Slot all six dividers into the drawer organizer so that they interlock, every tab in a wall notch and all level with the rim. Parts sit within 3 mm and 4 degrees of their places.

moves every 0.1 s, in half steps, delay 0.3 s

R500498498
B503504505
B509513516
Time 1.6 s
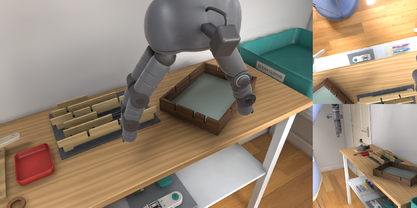C538 R509562320501600499402501479152t500408677i515590678m485590678e616446350

B517525531
B523537545
B528545555
B530549559
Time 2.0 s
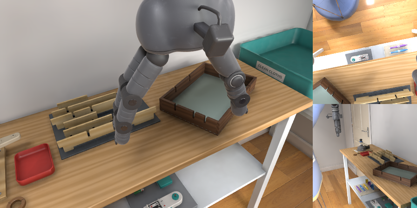C538 R505561319500600499403500476152t500408677i515590678m485590678e612446352

B530548558
B528543552
B522534542
B514522527
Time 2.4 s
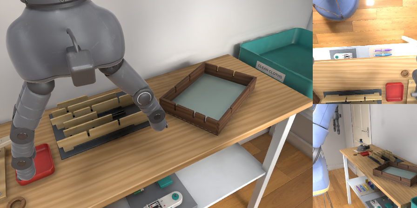C538 R473562308501600499408501461152t500408677i515590678m485590678e577447357

B507511513
hold
hold
R500500500
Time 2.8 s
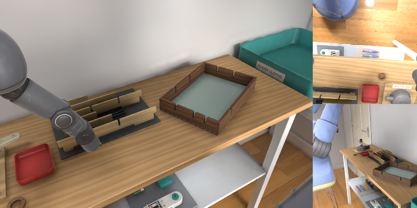C538 R455562297502600500413501451152t500408677i515590678m485590678e550446358

hold
hold
hold
hold
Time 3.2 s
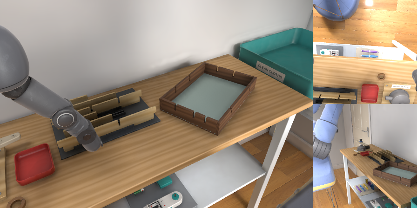C538 R456562297501600500413501451152t500408677i515590678m485590678e548446358

hold
R499498524500498500500t500508500i500492500m500492500
R495498554500496500500t500512500i500488500m500488500
R494498580500488500500t500511500i500489500m500489500
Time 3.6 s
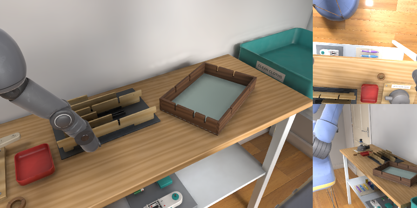C538 R455562297501600500413501451152t500408677i515590678m485590678e548446358

R491498596500480500500t500509499i500490499m500490499e531494526
R492498608500474502500t500507500i500489500m500489500e535492523
R491498618502468502500t500506500i500489500m500489500e535492523
R490498624502466502500t500506500i500488500m500488500e530494520
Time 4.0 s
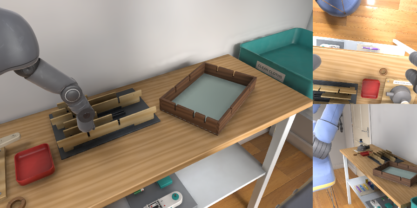C538 R454562310501600499416501445135t500420677i515578679m485578679e551447362

R487498627502466502500t500507500i500489500m500489500e526496518
R488498625502466502500t500507500i500489500m500489500e521498513
R488496623502466500500t500508500i500488500m500488500e513498510
R488496623502466500500t500509500i500488500m500488500e507500507
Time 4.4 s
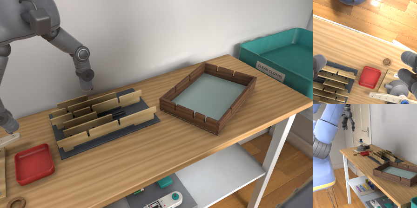C538 R451562336500600498432499427113t500429677i515564678m485564678e558445368

R488498623502466502500t500509500i500488500m500488500e501502506
R488498623502466502500t500509500i500488500m500488500e495504505
R488498623502466500500t500509500i500488500m500488500e487508504
R488502621502466500500t500509500i500488500m500488500e481512506
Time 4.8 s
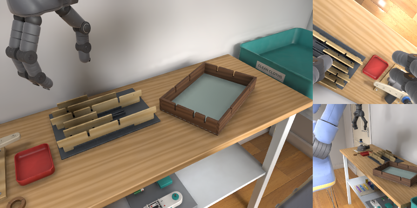C538 R448562364500600498452498412089t500439677i515550678m485550678e562445371

R486508623502464500500t500511500i500488500m500488500e475516509
R487526617502466502500t500511500i500487500m500487500e469532534
R488548609502466502500t500512500i500487500m500487500e467546554
R490576595502466500500t500512500i500487500m500487500e463560566
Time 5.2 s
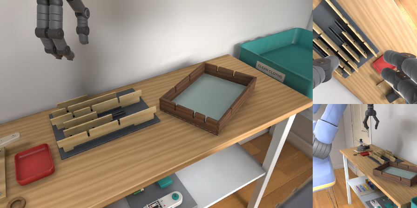C538 R446562391500600497477497403064t500450677i515536678m485536678e561446372

R492594576502466500500t500513500i500494500m500494500e464566572
R493612556502464500500t500513500i500495500m500495500e468576578
R495616540502466500500t500513500e469582581
R495618526502468500500t500503499i500496499m500496499e472586577
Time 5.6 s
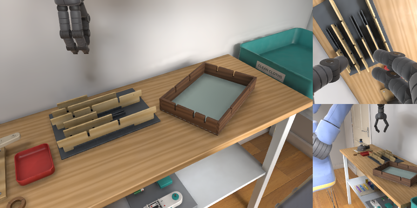C538 R443575414501600496502496400034t500464677i515521679m485521679e554455382

R496616518502468500500t500508496i500492497m500492497e472578563
R499608510500470500500t500503499i500499499m500499499e475576555
R497594504500474500500t500509498i500496499m500496499e476566543
R498574500500480500500t500512496i500493497m500493497e481556534
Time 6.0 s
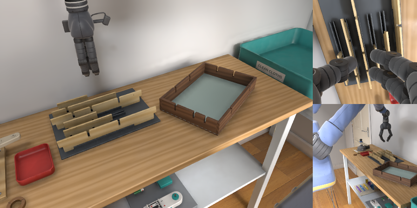C538 R442600423501600496528496404018t500476677i515517678m485517678e548471398

R498560498502482500500t500514495i500491496m500491496e485554534
R500542498502488502500t500496503i500506502m500506502
R500528498500494500500
R500512498
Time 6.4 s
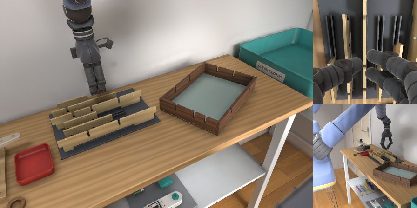C538 R442619425502600495545495411000t500487673i515510675m485510675e544484408

hold
hold
hold
hold
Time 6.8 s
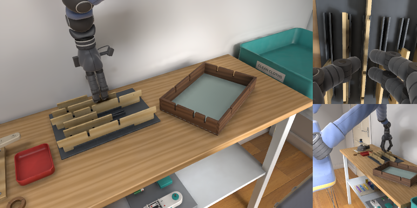C538 R442625425502600496549495413013t500482677i515517678m485517678e543490411

R499498496
R497496496
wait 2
R501498496
hold
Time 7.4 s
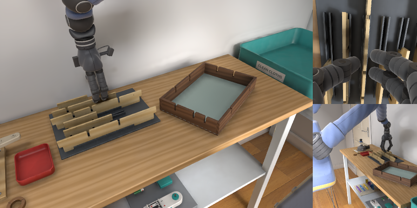C538 R442625425502600496549495413014t500481677i515517678m485517678e543490411

R499500496
R497512494
R497526492502498500500
R499534494
R499534496
R499528496
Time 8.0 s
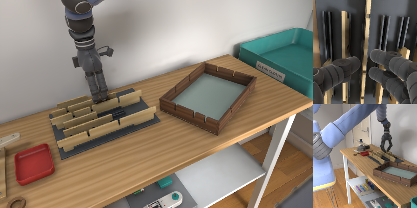C538 R442626424502600496549495413014t500481677i515517678m485517678e542490411

R500518498
R500508498
hold
hold
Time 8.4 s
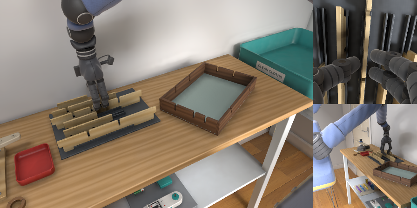C538 R442633423502600496549495413014t500481677i515517678m485517678e540495413

hold
Rt500505500i500496500m500496500
Ri500495500m500495500
Rt500505500i500495500m500495500
